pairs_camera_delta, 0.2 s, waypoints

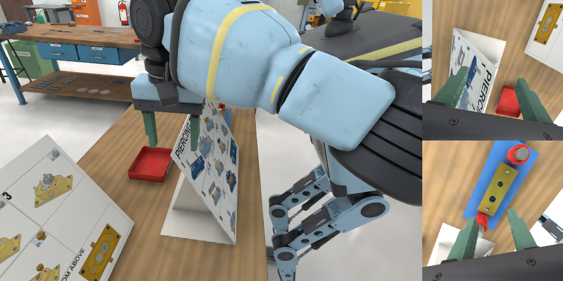R 42 -223 972, -5 83 56, 84 -27 48, 42. L -70 2 438, -3 82 57, -99 -8 6, 67. Base. Camera 1380, 5 -83 -56

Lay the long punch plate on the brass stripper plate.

R: position x=+5 y=-45 z=+85 rotation rx=-0.3 ry=+0.1 rz=-0.2 | L: position x=-43 y=+82 z=-74 rotation rx=-0.9 ry=+0.8 rz=+0.9 | base forward=+1 left=+0 turn_left=+0.0
